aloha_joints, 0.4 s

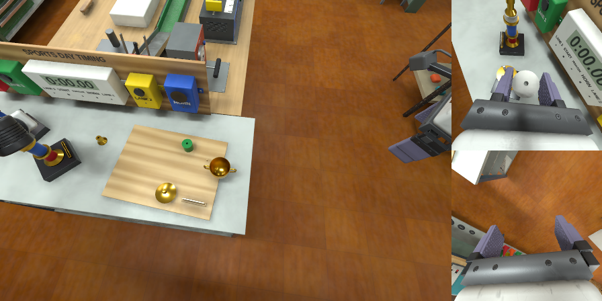R joints 95 67 -77 118 -81 100 3, 441 -329 1295, 6 6 -100, 75 -66 1, 94. L joints 70 86 -92 104 22 -66 -81, 473 653 1120, 47 68 -56, 82 -57 0, 47. Torso joints 499. Base. Camera 220 6 1626, 42 4 -91, 10 -99 0
[1.217, 1.496, -1.597, 1.809, 0.389, -1.153, -1.409, 0.50, 1.652, 1.172, -1.336, 2.052, -1.407, 1.743, 0.055, 1.00, 0.499, 0.000, 0.000, 0.000]

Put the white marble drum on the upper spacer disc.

[1.184, 1.557, -1.595, 1.712, 0.395, -0.995, -1.442, 0.40, 1.652, 1.171, -1.336, 2.051, -1.408, 1.744, 0.055, 1.00, 0.499, 0.000, 0.000, 0.000]
